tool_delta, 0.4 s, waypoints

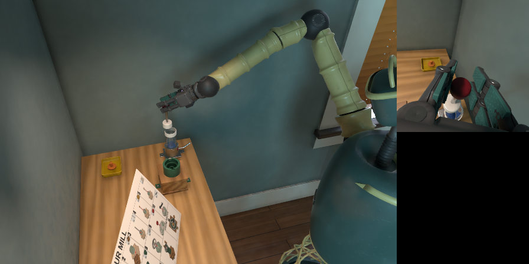R -152 794 1150, -82 53 22, 26 0 96, 32. Base. Camera 1099, 0 64 77, 100 0 0

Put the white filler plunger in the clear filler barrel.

R479514508498500501491 B500500500
